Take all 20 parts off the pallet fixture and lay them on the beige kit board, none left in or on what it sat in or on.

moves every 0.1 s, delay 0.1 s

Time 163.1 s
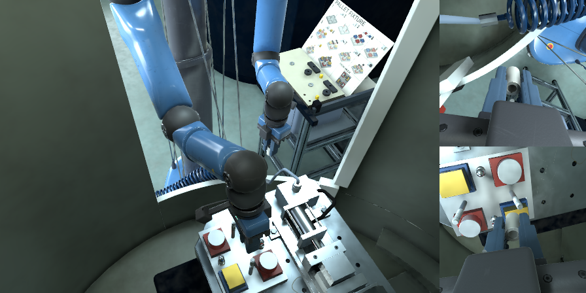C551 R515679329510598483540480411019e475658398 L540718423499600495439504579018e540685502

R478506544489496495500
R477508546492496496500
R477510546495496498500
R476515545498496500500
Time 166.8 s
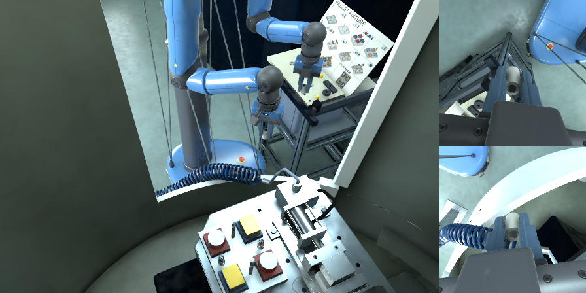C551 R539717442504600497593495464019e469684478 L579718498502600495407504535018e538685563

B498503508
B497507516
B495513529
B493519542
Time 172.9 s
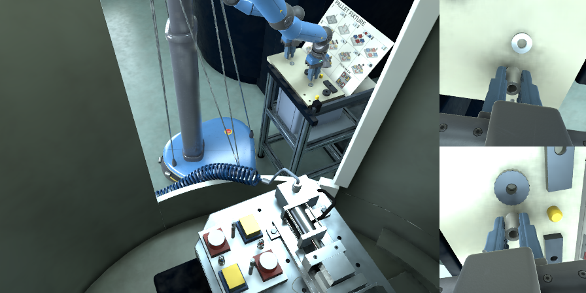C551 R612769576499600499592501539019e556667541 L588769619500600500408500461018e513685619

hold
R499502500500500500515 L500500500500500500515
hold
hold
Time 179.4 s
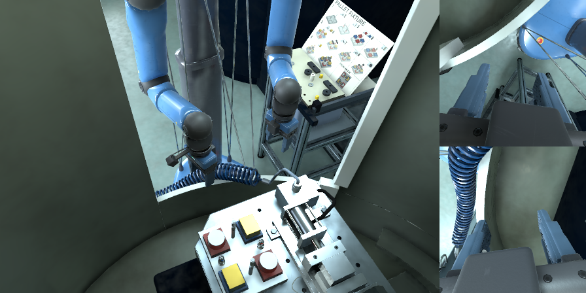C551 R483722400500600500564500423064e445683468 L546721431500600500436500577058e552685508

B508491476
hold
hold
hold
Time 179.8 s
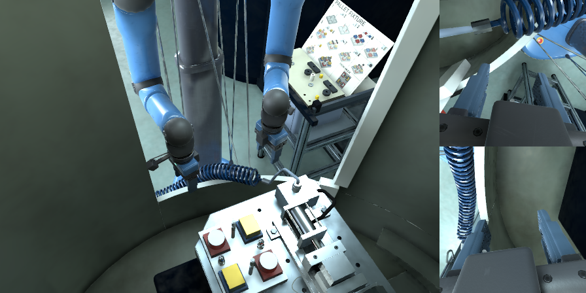C551 R473722396500600500558500418064e441683467 L538721422500600501442500582058e551685498

hold
hold
hold
hold
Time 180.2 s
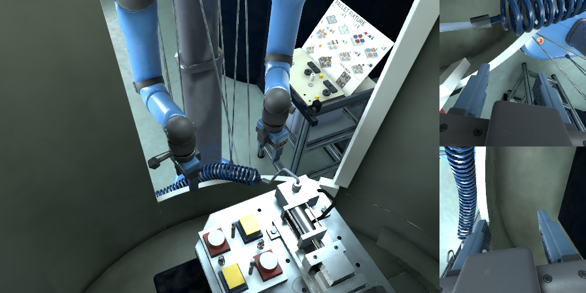C551 R474721397500600500558500419064e441683467 L539721423500600500442500582058e551685499

hold
hold
L498496497499500500500
L494492491497501501500
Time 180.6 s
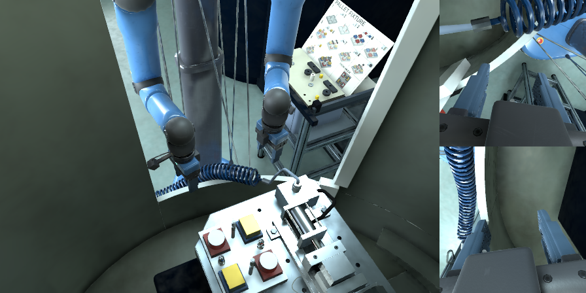C551 R474721396500600500558500419064e441683467 L539721423500600500442500582058e551685498

L488485483494502501500
L482478476492502502500
L478472469490503503500
L475468465489503503500
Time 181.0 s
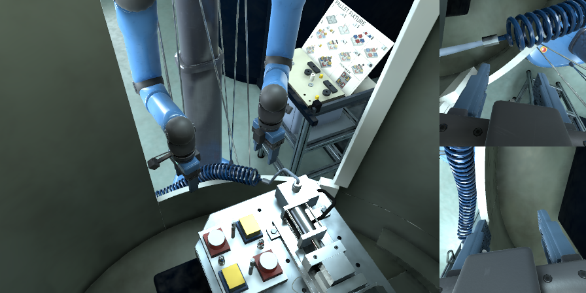C551 R474721396500600500558500419064e441683467 L534714416498600492444506583058e550685493

L474468463489503503500
L475470461491504503500
L475473459493504502500
L476477457495503501500
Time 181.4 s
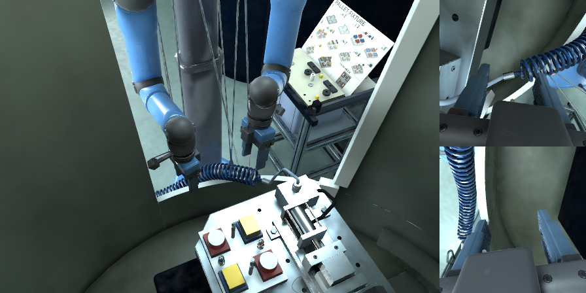C551 R474721397500600500558500419064e441683467 L523701399493597477448516584058e546684479

L477482454498503501500
L479485453500503500500
L480487453503504498500
L481489453505504498500
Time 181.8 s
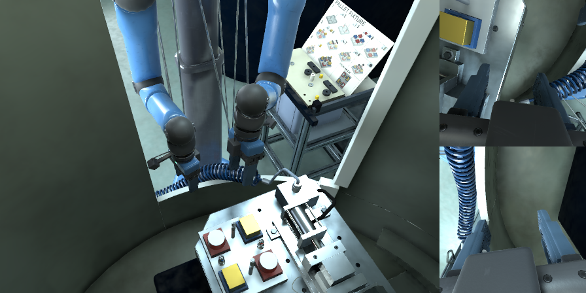C551 R474721396500600500558500419064e441683467 L512692379491596474452519585058e539679458

L481490454507503497500
L482491455510503496500
L484492461511503496500
L487494467511502496500
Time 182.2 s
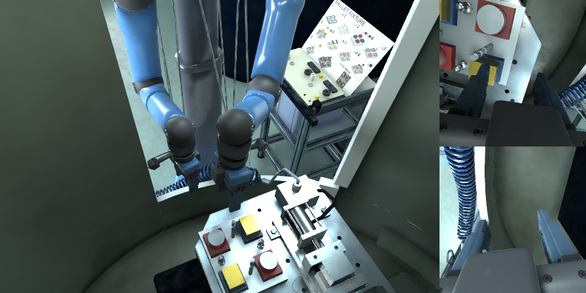C551 R474721396500600500558500419064e441683467 L503688358495599486457511590058e530664435

L488500471510502496500
L490512475505502498500
L493524481501502500500
L497533490500501500500
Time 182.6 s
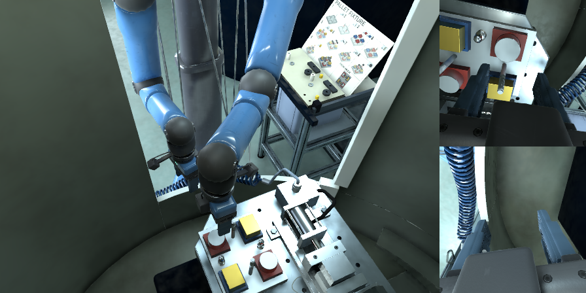C551 R474721396500600500558500419064e441683467 L498689345500600500461500592058e524646419

L500535497
L501532500
L501526501
L500517501
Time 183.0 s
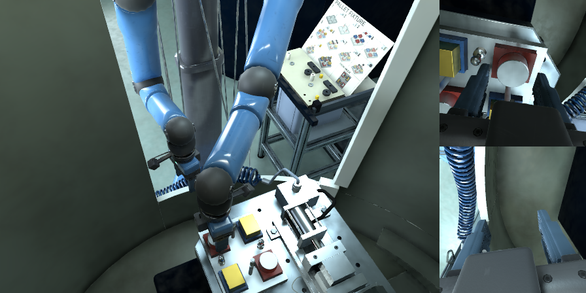C551 R474721396500600500558500419064e441683467 L497703342500600500462500592058e524643417

L500510500
L500504500
hold
hold
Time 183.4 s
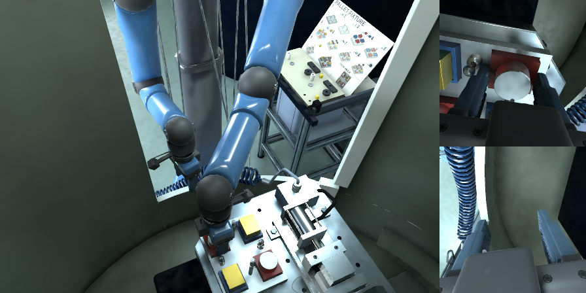C551 R474721396500600500558500419064e441683467 L497708342500600500462500592058e524643417

L500500500500500500472
hold
hold
hold
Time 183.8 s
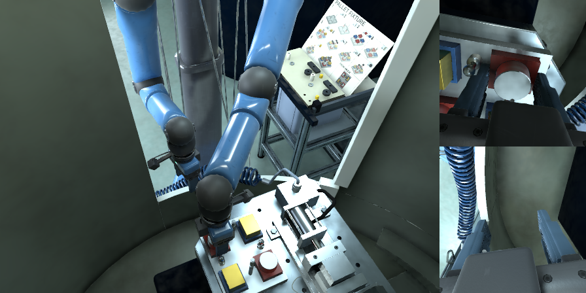C551 R474721396500600500558500419064e441683467 L497708342500600500462500592058e524643417

hold
hold
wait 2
L500498501
L500492501
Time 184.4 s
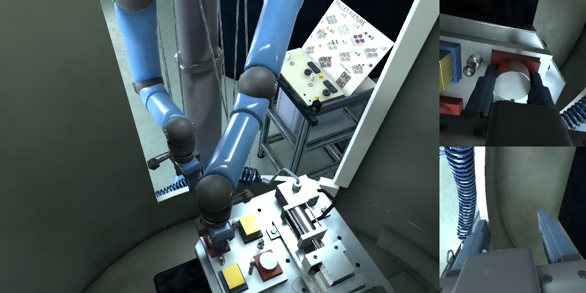C551 R474721396500600500558500419064e441683467 L497708342500600500462500592043e524643417

L499485503
L496480509500499500500
L493481520500497500500
L489490535500495500500
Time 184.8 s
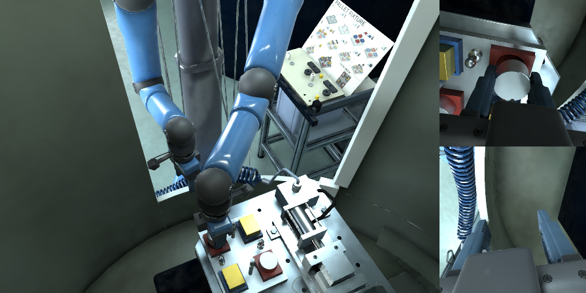C551 R474721396500600500558500419064e441683467 L496702344500600500461500592043e524646419

L492500547500494500500
L507507550500494500500
L521510547499494501500
L529512543496494502500
